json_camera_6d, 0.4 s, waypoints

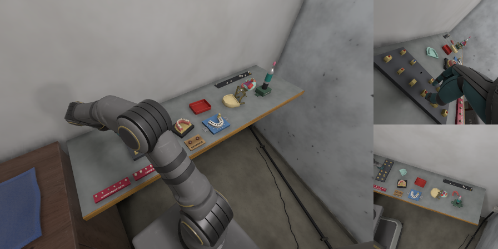R -252 40 706, 1 67 74, 83 -42 37, 12, tips 13 22 104, 13 56 105, 6 37 63. Base. Head -39 48. Camera 608, 0 -67 -74
{"arm": {"position": [-0.252, 0.040, 0.706], "rotation": [-0.559, -0.612, 0.559, 0.829, -0.423, 0.366], "gripper": 0.012, "thumb": [0.013, 0.022, 0.104], "index": [0.013, 0.056, 0.105], "middle": [0.006, 0.037, 0.063]}, "base": [0.000, 0.000, 0.000], "head": [-0.682, 0.830]}

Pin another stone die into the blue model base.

{"arm": {"position": [-0.251, 0.062, 0.729], "rotation": [-0.561, -0.612, 0.558, 0.828, -0.424, 0.367], "gripper": 0.012, "thumb": [0.013, 0.023, 0.104], "index": [0.013, 0.056, 0.105], "middle": [0.006, 0.037, 0.063]}, "base": [0.000, 0.000, 0.000], "head": [-0.681, 0.830]}
